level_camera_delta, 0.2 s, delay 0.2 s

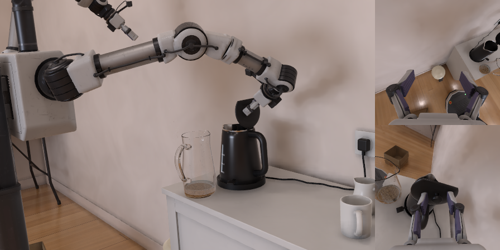R 205 267 1512, -36 50 79, 69 -42 58, 44. L -229 9 1983, 67 73 13, 19 0 -98, 96. Camera 1361, -1 20 98, 100 7 0

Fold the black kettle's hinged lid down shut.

R500499500500500500473 L500500500500500500500
